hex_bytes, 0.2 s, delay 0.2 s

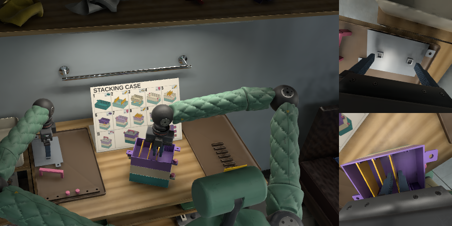R 100 1313 1315, 1 100 0, 99 -1 -14, 16. L -389 1409 1406, 0 100 0, -33 0 95, 109. Camera 1455, 7 64 77, 99 -11 0

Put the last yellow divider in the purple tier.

80987967280A800856DB47FC807805800800800020
